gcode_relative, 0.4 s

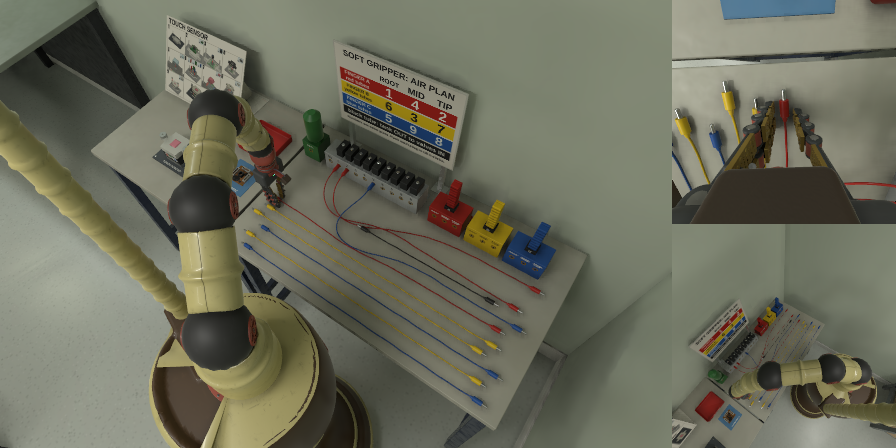R 374 549 861, 0 0 -100, 95 31 0, 27. Base. Camera 109 -364 2135, 24 47 -85, 81 -57 -9

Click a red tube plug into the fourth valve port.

G91 G1 X0.1 Y0.3 Z0.1 A-0.1 B-0.4 C0.5 S0.0
